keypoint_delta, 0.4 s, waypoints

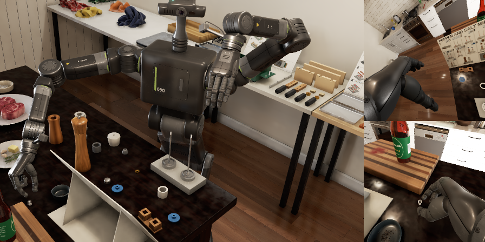R -485 1009 1109, 38 86 -34, -67 0 -75, 11, tips 15 28 124, 16 65 126, 6 43 74, -10 40 66, -22 39 59. L 142 565 1097, 0 100 0, 36 0 93, 96, tips 15 12 123, 21 -106 124, 4 -106 125, -13 -107 122, -28 -104 102. Base. Camera 1056, 3 52 85, 100 -7 0

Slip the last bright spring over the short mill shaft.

R499507489495501498502501504t500500500i500500500m500500500r500500500l500500499 L500500500500500500500500500 B500500500
